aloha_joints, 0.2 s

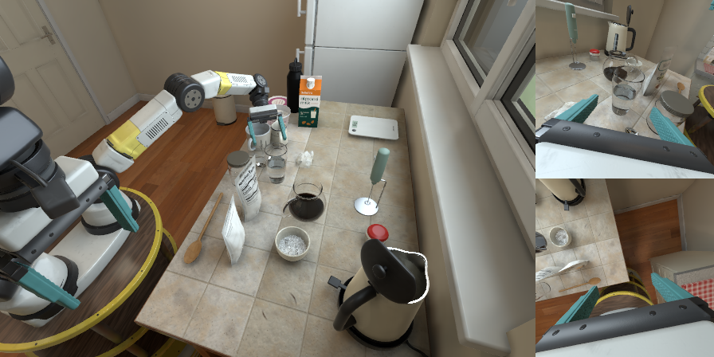R joints -14 7 0 77 -9 98 13, 498 -124 403, 0 0 -100, 0 -100 0, 110. L joints 56 54 -15 51 58 108 51, 524 574 126, 45 -77 -45, -87 -50 0, 110. Camera 798 -226 733, -25 67 -70, 95 30 -5
[0.971, 0.947, -0.257, 0.896, 1.007, 1.887, 0.895, 1.00, -0.250, 0.119, -0.006, 1.345, -0.156, 1.714, 0.226, 1.00]

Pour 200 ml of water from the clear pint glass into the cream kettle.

[0.962, 0.940, -0.257, 0.918, 1.006, 1.874, 0.886, 1.00, -0.250, 0.119, -0.006, 1.345, -0.156, 1.714, 0.225, 1.00]
